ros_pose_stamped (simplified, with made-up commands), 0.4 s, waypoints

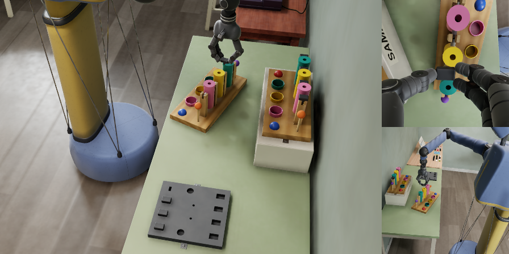R 707 -220 246, 0 1 -100, -98 20 0, 29, tips 0 -26 176, 15 26 178, -15 25 178. Base. Camera 998 -1731 1353, -20 68 -70, 96 28 1
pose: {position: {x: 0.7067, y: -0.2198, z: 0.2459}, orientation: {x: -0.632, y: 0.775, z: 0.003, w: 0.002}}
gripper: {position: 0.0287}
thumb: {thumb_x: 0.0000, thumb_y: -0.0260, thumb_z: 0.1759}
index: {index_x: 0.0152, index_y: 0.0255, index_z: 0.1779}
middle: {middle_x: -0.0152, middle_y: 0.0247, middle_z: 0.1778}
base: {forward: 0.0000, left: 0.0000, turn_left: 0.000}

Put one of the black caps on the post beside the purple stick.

pose: {position: {x: 0.7176, y: -0.1278, z: 0.2395}, orientation: {x: -0.616, y: 0.787, z: 0.005, w: 0.001}}
gripper: {position: 0.0139}
thumb: {thumb_x: 0.0000, thumb_y: -0.0190, thumb_z: 0.1739}
index: {index_x: 0.0152, index_y: 0.0194, index_z: 0.1765}
middle: {middle_x: -0.0152, middle_y: 0.0199, middle_z: 0.1763}
